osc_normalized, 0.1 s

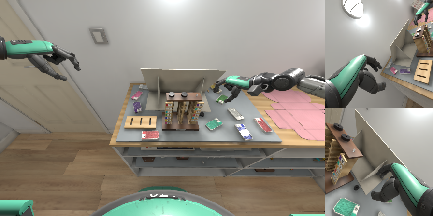R 499 -286 195, 20 11 -97, 85 47 23, 52, tips 15 15 124, 24 83 126, 6 81 125, -10 40 66, -22 39 59. L 466 342 336, 26 -22 -94, -71 61 -34, 42, tips 15 -18 125, 24 -76 126, 6 -76 125, -10 -40 66, -21 -39 60. Base. Head 0 45. Camera 100 0 540, 68 0 -74, 0 -100 0

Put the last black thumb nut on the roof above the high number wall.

[0.030, 0.051, -0.141, -0.017, 0.027, -0.046, 0.04, 0.000, 0.011, 0.000, 0.000, 0.018, 0.001, 0.000, -0.025, 0.000, 0.000, 0.000, 0.000, 0.000, 0.000, 0.000, 0.000, 0.000, 0.000, 0.000, 0.000, 0.000, 0.12, 0.000, 0.000, 0.000, 0.000, 0.000, 0.000, 0.000, 0.000, 0.000, 0.000, 0.000, 0.000, 0.000, 0.000, 0.000, 0.000, 0.000, 0.000, 0.000, 0.000]
